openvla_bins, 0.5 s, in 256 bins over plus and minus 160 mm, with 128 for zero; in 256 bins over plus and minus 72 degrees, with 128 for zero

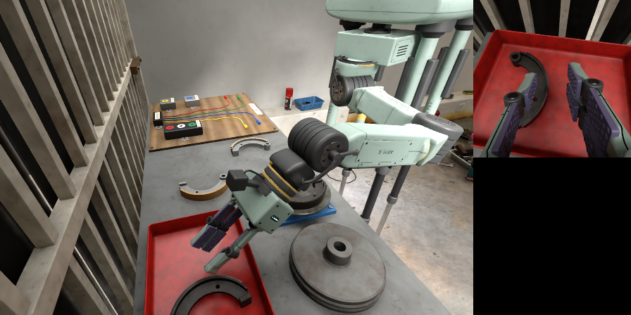R -43 157 410, -68 72 11, -40 -50 77, 36. Base. Camera 427, -3 -83 -55

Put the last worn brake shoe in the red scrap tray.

195 81 158 139 150 108 107 128 128 128
